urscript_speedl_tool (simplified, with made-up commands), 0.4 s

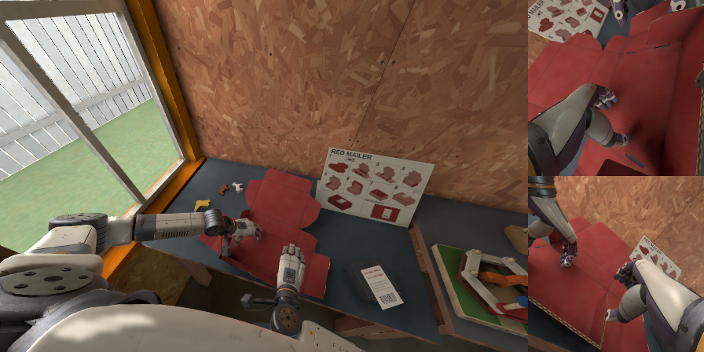R 77 661 218, 12 88 47, 21 -48 85, 64, tips 14 7 125, 21 87 125, 4 87 125, -12 87 121, -28 89 109. L -68 732 328, 0 100 1, -94 0 -35, 68, tips 15 -6 124, 21 -89 125, 4 -87 125, -12 -87 122, -28 -89 109. Camera 749, 0 72 70, 100 0 0

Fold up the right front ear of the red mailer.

right: speedl(in_tool([0.097, -0.082, 0.034, 0.39, 0.01, 0.00]), a=5)
right: rq_move(87)
right: set_thumb([0.003, 0.000, 0.000])
right: set_index([0.000, 0.000, 0.000])
right: set_middle([0.000, 0.000, 0.000])
right: set_ring([0.000, 0.000, 0.000])
right: set_little([0.000, 0.000, 0.000])
left: speedl(in_tool([0.000, 0.000, 0.000, 0.00, 0.00, 0.00]), a=5)
left: rq_move(146)
left: set_thumb([0.001, -0.012, -0.001])
left: set_index([0.000, 0.013, -0.001])
left: set_middle([0.000, 0.007, -0.001])
left: set_ring([0.000, 0.000, 0.000])
left: set_little([0.000, 0.000, 0.000])
